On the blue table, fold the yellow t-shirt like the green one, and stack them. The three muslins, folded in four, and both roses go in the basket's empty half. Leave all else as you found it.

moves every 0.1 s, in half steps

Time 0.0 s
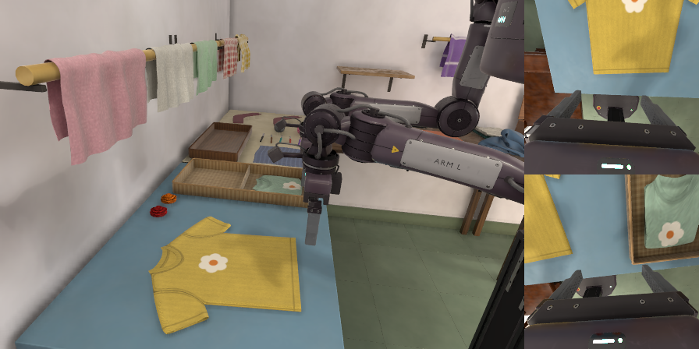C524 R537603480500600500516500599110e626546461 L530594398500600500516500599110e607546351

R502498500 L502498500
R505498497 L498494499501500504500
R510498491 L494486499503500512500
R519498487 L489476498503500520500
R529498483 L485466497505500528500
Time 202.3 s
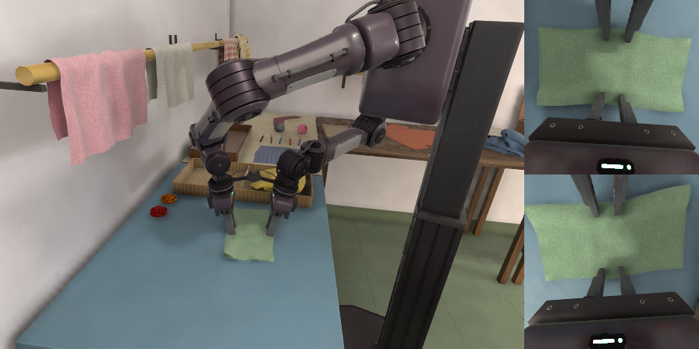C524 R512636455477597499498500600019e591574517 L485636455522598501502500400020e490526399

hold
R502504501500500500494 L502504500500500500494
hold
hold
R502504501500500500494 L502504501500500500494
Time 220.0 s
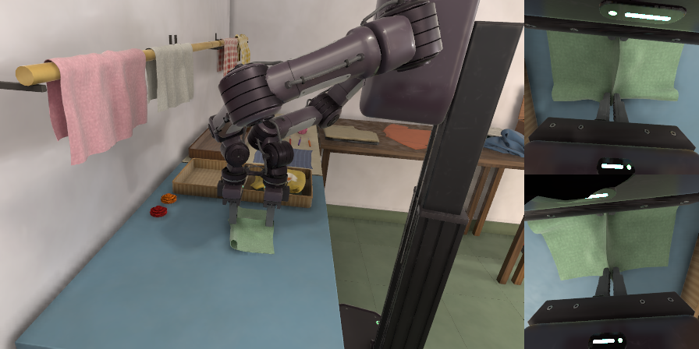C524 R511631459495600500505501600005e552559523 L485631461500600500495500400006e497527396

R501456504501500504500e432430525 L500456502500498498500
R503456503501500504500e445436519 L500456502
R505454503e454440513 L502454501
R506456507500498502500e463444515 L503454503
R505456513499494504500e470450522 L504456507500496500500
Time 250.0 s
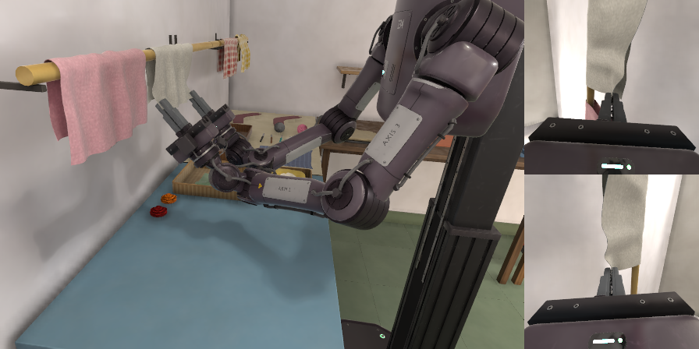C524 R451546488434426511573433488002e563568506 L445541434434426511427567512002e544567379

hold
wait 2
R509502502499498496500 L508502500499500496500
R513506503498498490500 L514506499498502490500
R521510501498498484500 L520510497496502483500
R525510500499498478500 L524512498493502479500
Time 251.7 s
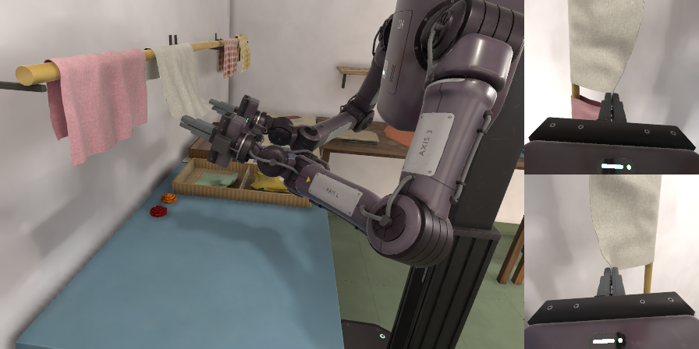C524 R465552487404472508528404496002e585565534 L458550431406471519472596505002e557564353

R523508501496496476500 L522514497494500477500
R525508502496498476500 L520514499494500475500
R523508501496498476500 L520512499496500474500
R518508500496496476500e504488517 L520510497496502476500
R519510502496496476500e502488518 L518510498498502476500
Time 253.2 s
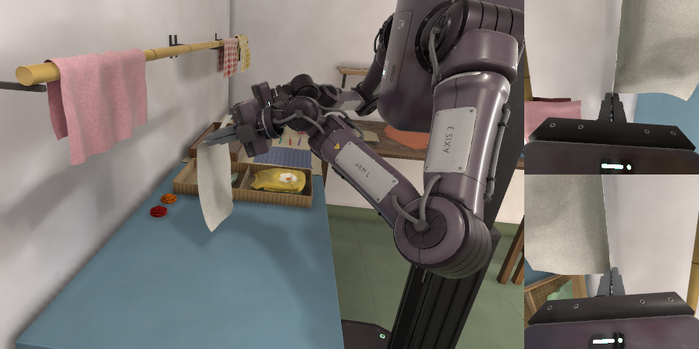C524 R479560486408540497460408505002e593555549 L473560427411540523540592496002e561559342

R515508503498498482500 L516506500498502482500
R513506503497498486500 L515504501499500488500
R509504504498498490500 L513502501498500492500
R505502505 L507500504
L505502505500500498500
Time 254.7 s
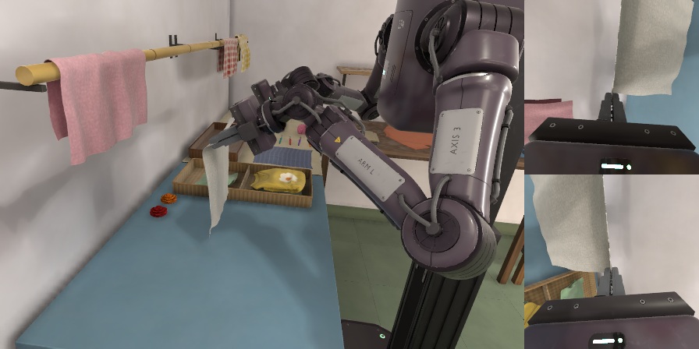C524 R482561486413549495450413505002e597558545 L475561426416550523550587494002e563559341

hold
hold
hold
hold
hold
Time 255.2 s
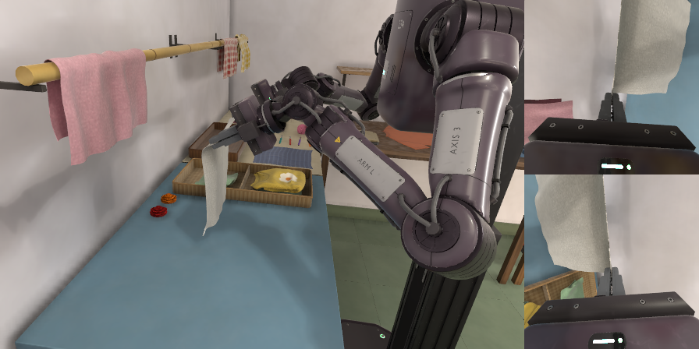C524 R482561486413549495450413505002e597558545 L475561426416550523550587494002e563559341

hold
hold
hold
hold
hold
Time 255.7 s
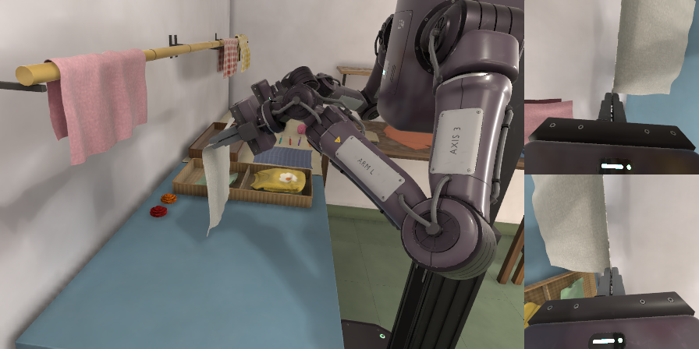C524 R482561486413549495450413505002e597558545 L475561426416549523550587494002e563559341

hold
hold
hold
hold
hold
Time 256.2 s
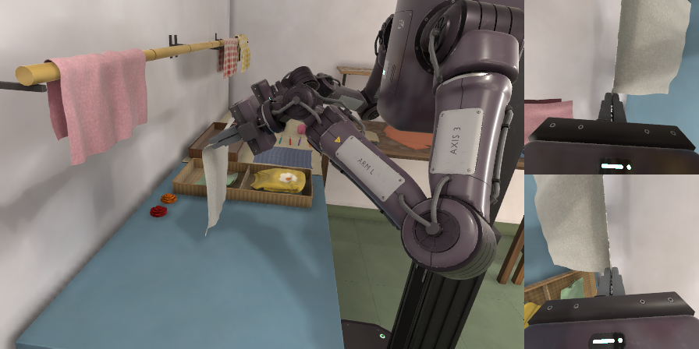C524 R482561486413549495450413505002e597558545 L475561426416550523550587494002e563559341

hold
hold
hold
hold
hold
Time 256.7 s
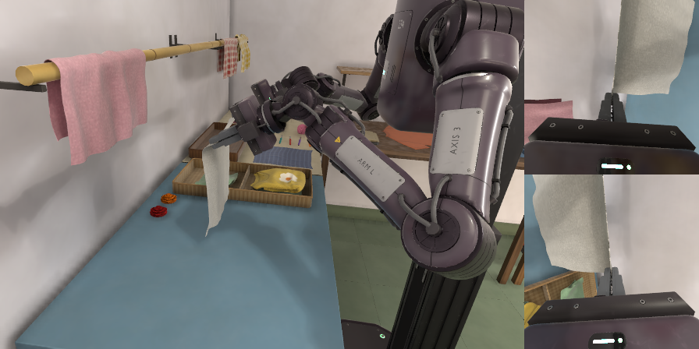C524 R482561486413549495450413505002e597558545 L475561426416549523550587494002e563559341

hold
hold
hold
hold
hold
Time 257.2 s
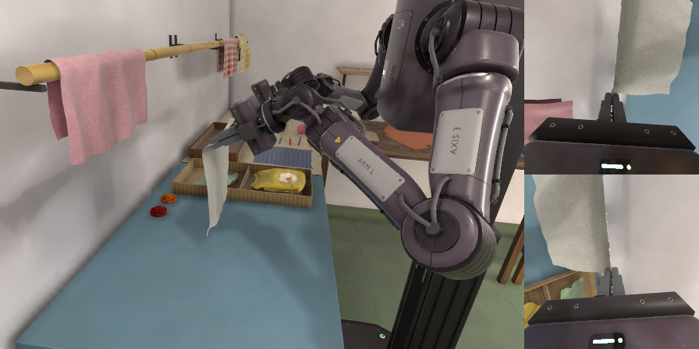C524 R482561486413549495450413505002e597558545 L475561426416550523550587494002e563559341

hold
hold
B498500501
B489497503
B475493507
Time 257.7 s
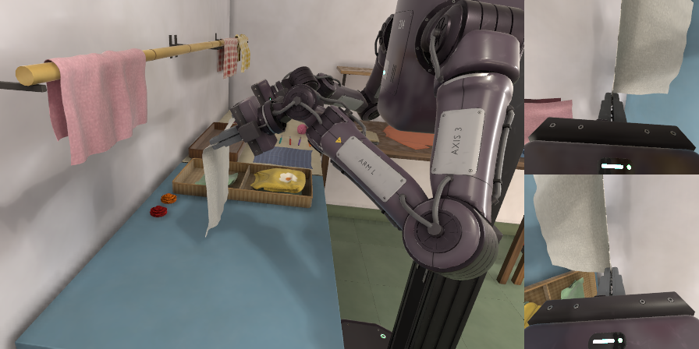C524 R482562485413550495450414505002e598558545 L476562426416550523550586495002e565559341

B461489511
B450487513
B446486514
B450486514
B459488512
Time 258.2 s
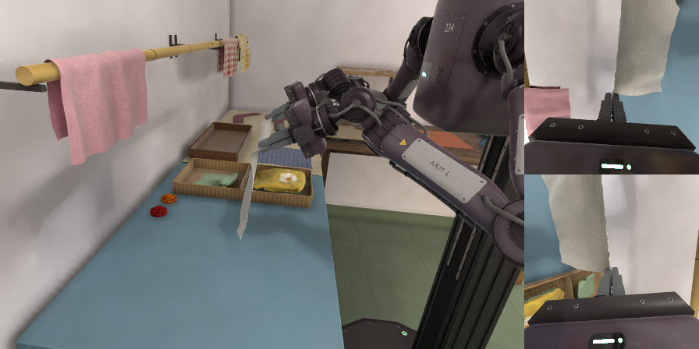C524 R508561483414549490450413503002e618558548 L504561424415549519550587497002e597559343

B471492508
B486496503
hold
hold
hold
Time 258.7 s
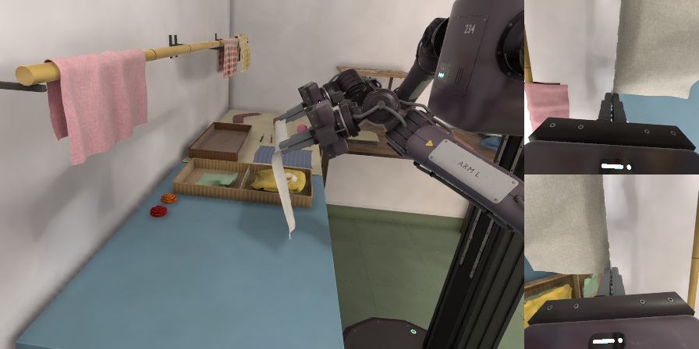C524 R514561483414550489450413502002e625558549 L512561424415550517550587498002e607559344

hold
hold
hold
hold
hold
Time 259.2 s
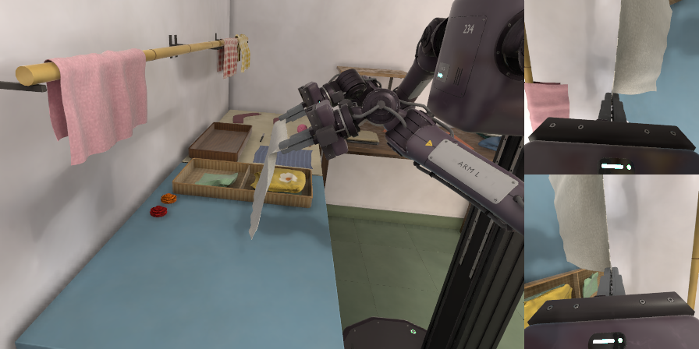C524 R515561483414549489450413502002e625558550 L512561424415549517550587498002e606559344

hold
hold
hold
R506504499500498500500 L508504500500498500500
R504510499500498498500 L510510500500498498500
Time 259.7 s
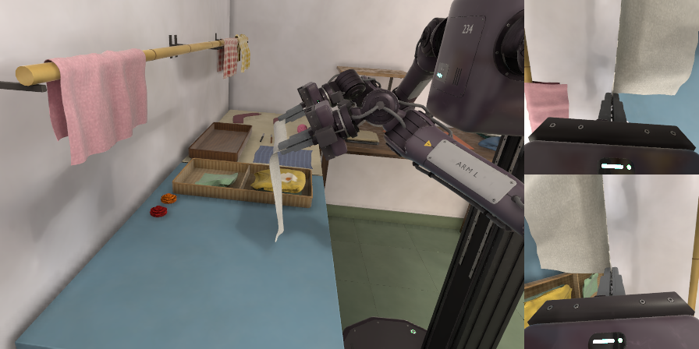C524 R515562483414549489450413502002e625558550 L512562424415549517550587498002e606559343

R503518497501496498500 L514516499499496496500
R503522497501494496500 L518522498501494496500
R503524497501494496500 L518524498501492496500
R505524497499494496500 L518524498499492496500
R505520497499494496500 L516520498499494496500
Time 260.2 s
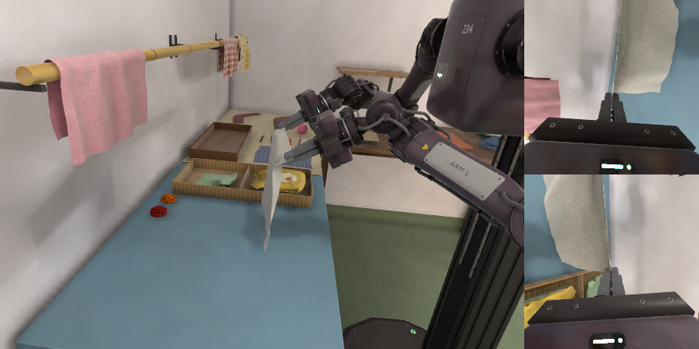C524 R515568482416552485447415499002e628559549 L516568423416552512553585501002e599556342

R505518497499494496500 L514518499
R503512497 L512512499500496498500
R503508497 L510508500
R504504499502500500500
hold
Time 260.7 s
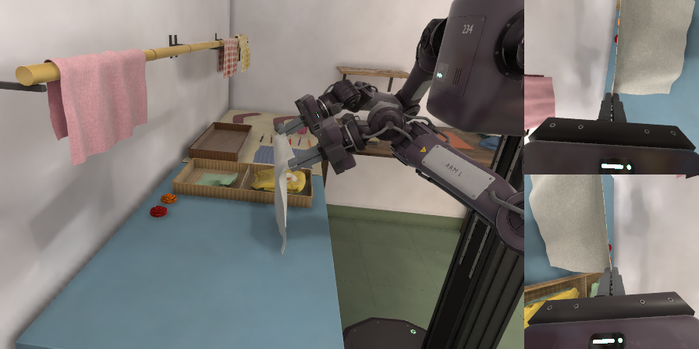C524 R516571482418554483446416498002e629559548 L518571423416554510554584502002e597557344

L504498499
hold
R502498500
hold
R502498500
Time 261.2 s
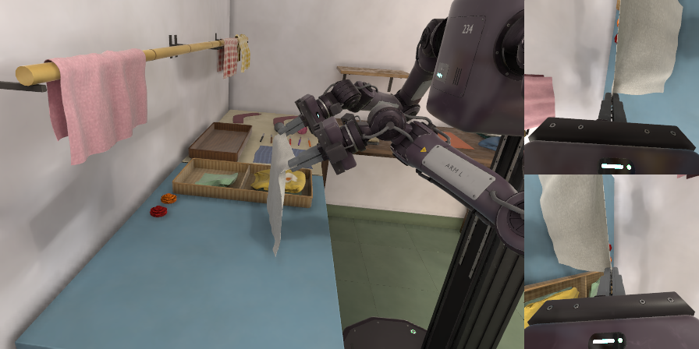C524 R516571482418554483446416497002e629559548 L518571423416554510554584502002e597557344

hold
hold
R502498500
hold
hold
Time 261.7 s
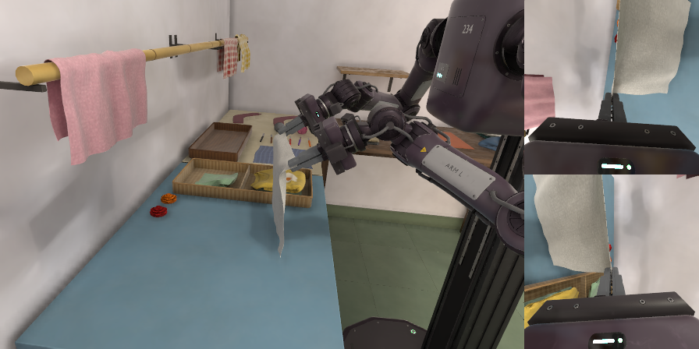C524 R516571482418554483446416497002e629559548 L518571423416554510554584502002e597557344

hold
hold
hold
hold
hold
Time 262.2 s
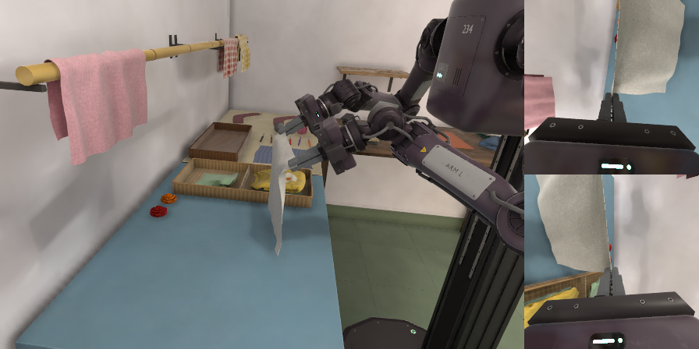C524 R516571482418554483446416497002e629559548 L518571423416554510554584502002e597557344

hold
hold
hold
hold
R502506500 L504504501
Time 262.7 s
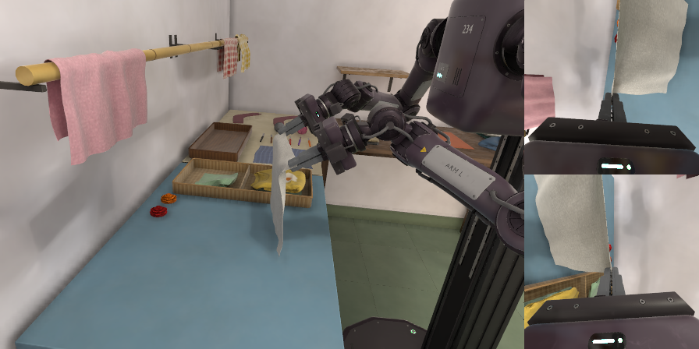C524 R516571482418554483446416497002e629559548 L518571423416554510554584502002e597557344

R502514500500500498500 L504514501501500498500
R500522498499500496500 L500522500501500496500
R493526498501498496500 L494526499501500496500
R483524498501498496500 L484522500501500496500
R477520497499500496500 L477518499501500496500
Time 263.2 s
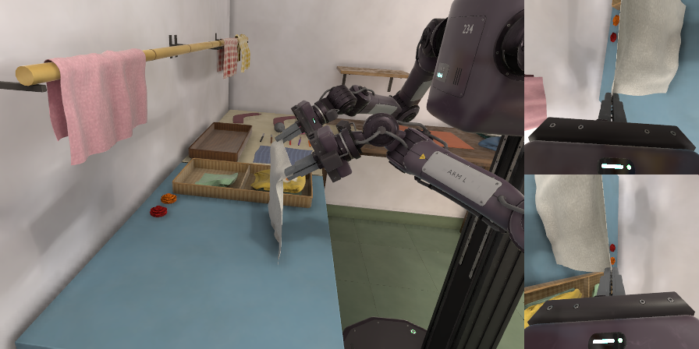C524 R513577482419556482443418497002e627560547 L516577423418556510557582503002e601557343

R473516498499500496500 L475516500501500496500
R473516498501500496500 L475516500499500496500
R475516498501500494500 L475516500501500496500
R475518498 L475516498501500496500
R475520500501500496500 L477520499501500496500
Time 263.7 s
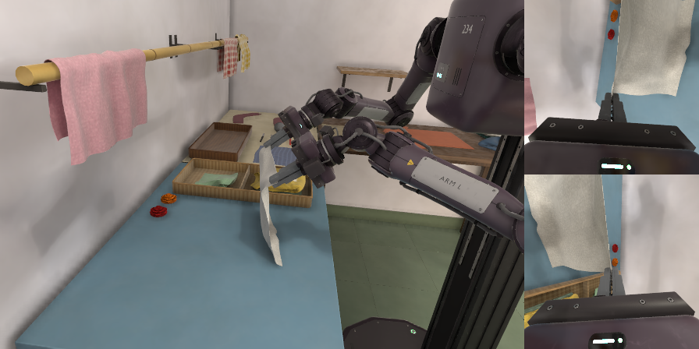C524 R505582481422560482440420497002e621564542 L508582422421560510560580503002e606561347

R477520499501500496500 L477520499501500496500
R477520499501500496500 L477522499501500496500
R477522497499500496500 L477522499499500496500
R475522500499500496500 L477522499499500496500
R477522499501500496500 L475520498501500496500
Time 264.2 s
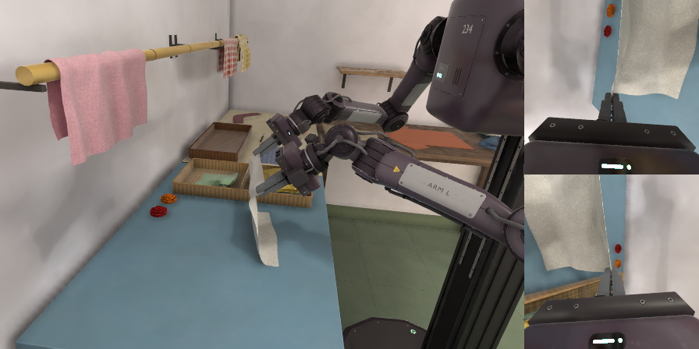C524 R498588481424563482437423497002e615565538 L501588422423563510564577503002e607565353

R477522499501500496500 L477520499501502496500
R477522499501500494500 L479522499501502496500
R477520497 L477522499501500496500
R477520499501500496500 L475520498501498496500
R477522499501500496500 L477520499499500496500
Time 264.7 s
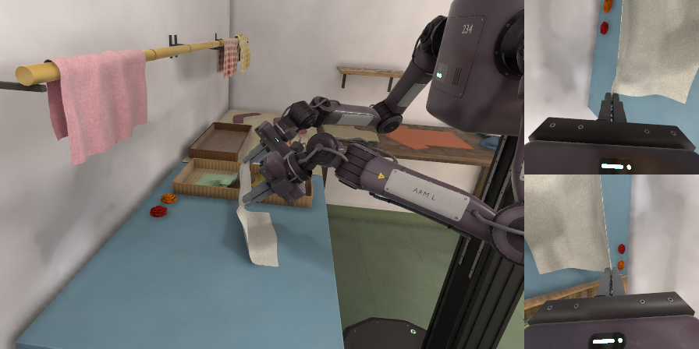C524 R491595480427566483433426496002e609566534 L494595422426566511567574504002e605569360

R477522499499500496500 L477522497499500496500
R477522497499500496500 L477522499501500496500
R477520497 L477520499
R477520499501500498500 L477520497500500498500
R477520499 L477522497499500496500
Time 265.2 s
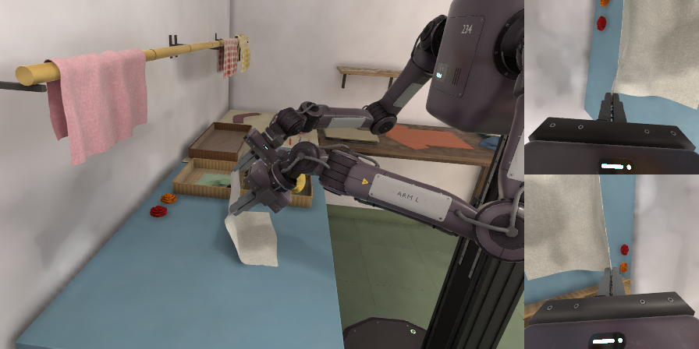C524 R484601480429569483431428496002e603566530 L487601421428569510569572503002e601570365

R477522499499500496500 L477520499
R477522499 L477522499501500498500
R477520499500500498500 L477520499501500498500
R477520499501502498500 L477520499500500498500
R477520499 L477520497499500496500e479500524
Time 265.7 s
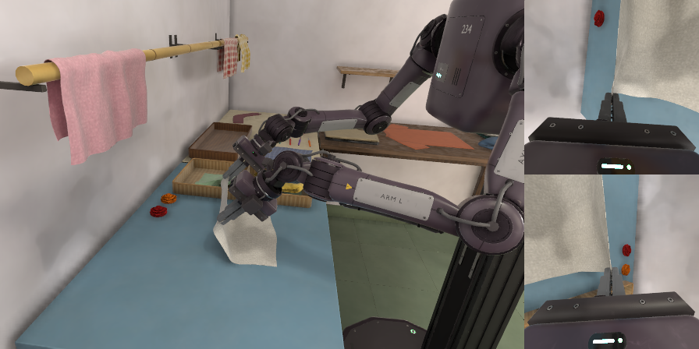C524 R476608480431571483429430497002e596565526 L479608421430570511571570503002e597570369

R477520499500500498500 L477522497e479500526
R477522499499500496500 L477522499
R477522497 L477520499500500498500
R477520497501500498500 L477520499501500496500
R479520499 L477520497
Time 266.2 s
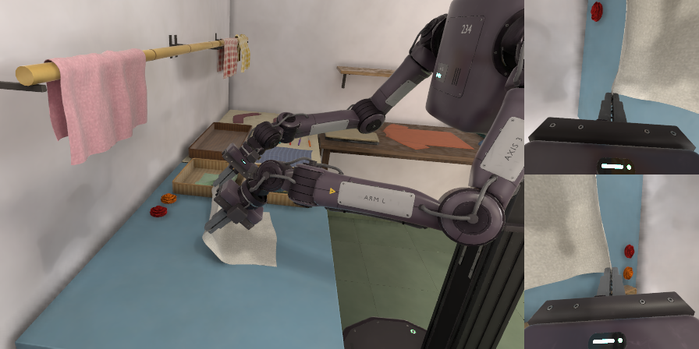C524 R469614479433572483427432497002e589562521 L472614421432573511573568503002e591569374

R480516501500500498500 L481518498500500498500
R484514500500500498500 L485514499500500498500
R490508500500500498500 L489510498
R494506501 L493506498
hold
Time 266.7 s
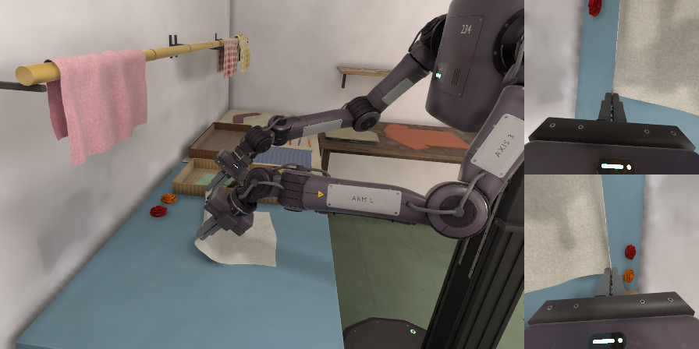C524 R464618479434573483426433497002e584560518 L468618420433573511574567503002e587568377

hold
hold
hold
R502498500
R504498499 L502500500
R508500500 L508502500
